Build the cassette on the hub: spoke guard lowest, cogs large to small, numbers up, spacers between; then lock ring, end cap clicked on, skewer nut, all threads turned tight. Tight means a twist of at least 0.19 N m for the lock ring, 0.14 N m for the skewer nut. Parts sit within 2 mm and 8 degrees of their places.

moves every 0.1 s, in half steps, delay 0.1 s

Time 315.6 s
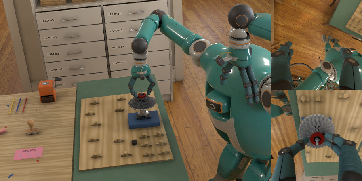C528 R491729677498600499403498476044t500469646i512530647m488530647e516665748 L568654535500600500458500591126t500575645i512426647m488426647e635630528

R500500502500392500500
R498500500500392500500
R498500500500392500500
R498502500500390500500
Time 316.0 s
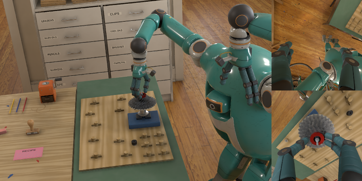C528 R491729677499600498452498412044t500469646i512530647m488530647e517665748 L568654535500600500458500591126t500575645i512426647m488426647e635630528

R498502502500390502500
R498500500500392502500
R498500500500392500500
R500500500502390500500e493498492
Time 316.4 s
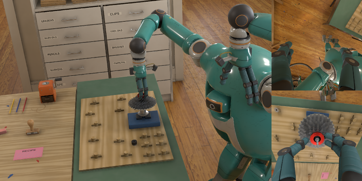C528 R491729677500600498533498406044t500469646i512530647m488530647e517665748 L568654535500600500458500591126t500575645i512426647m488426647e635630528

R500500498500390500500
R498498498500396500500t500505500i500496500m500496500
R500502500500418500500t500512500i500488500m500488500
R500500500500442502500t500507498i500495499m500495499
